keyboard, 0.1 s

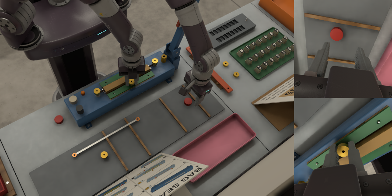R -20 888 605, 0 100 0, -99 0 -13, 23. L 217 894 543, -1 100 0, 56 1 -83, 52. Base. Camera 973, 4 86 51, 100 -5 0

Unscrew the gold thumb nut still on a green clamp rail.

R> q12 x22
